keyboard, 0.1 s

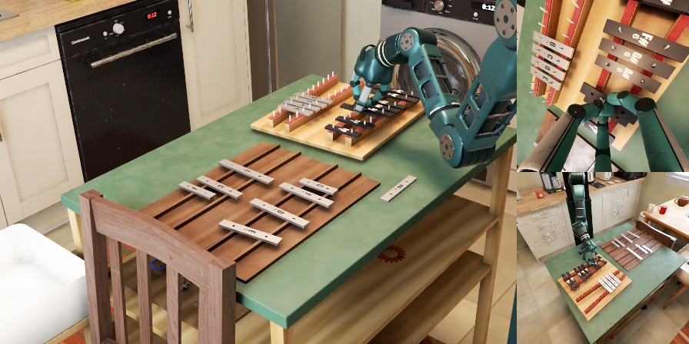R 212 716 1616, -27 92 29, 66 39 -64, 11, tips 0 10 143, 15 9 152, -13 8 152. Base. Camera 802, -2 48 87, 100 5 0

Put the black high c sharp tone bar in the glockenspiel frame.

> f2 w1 x11
